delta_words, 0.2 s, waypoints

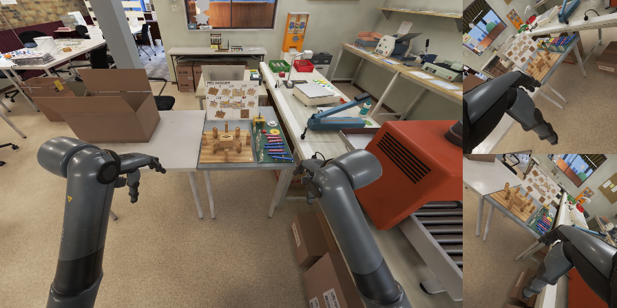R 239 464 348, 0 100 1, -1 -1 100, 96, tips 17 -13 122, 29 102 125, 6 107 125, -18 107 121. L -254 425 326, -1 100 -1, -33 -1 -94, 96, tips 17 13 122, 29 -106 123, 6 -107 125, -18 -107 121. Base. Head 0 43. Camera 767, 0 68 73, 100 0 0

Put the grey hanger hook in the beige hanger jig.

R near 1t500500500i501504498m500500500r500500500 L near 1 B565500500
